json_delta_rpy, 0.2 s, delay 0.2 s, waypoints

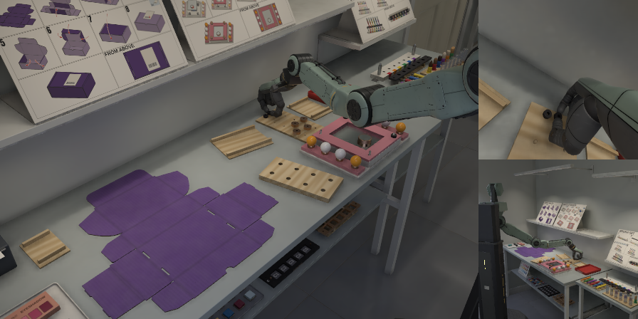R 534 -663 806, 1 -1 -100, 66 -75 2, 5, tips 22 38 128, 24 71 131, 8 53 79, -13 50 70. Base. Camera 459 813 1623, 11 -82 -57, -99 -12 -2

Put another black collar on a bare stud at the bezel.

{"arm": {"position": {"x": 0.3, "y": -0.7, "z": 19.2}, "rotation": {"roll": -0.1, "pitch": 0.0, "yaw": 0.0}, "grip": 0.00, "thumb": {"thumb_x": 0.2, "thumb_y": 2.2, "thumb_z": -0.8}, "index": {"index_x": 0.4, "index_y": -3.5, "index_z": -1.2}, "middle": {"middle_x": 0.0, "middle_y": 0.0, "middle_z": -0.2}, "ring": {"ring_x": 0.0, "ring_y": -0.1, "ring_z": 0.3}}}
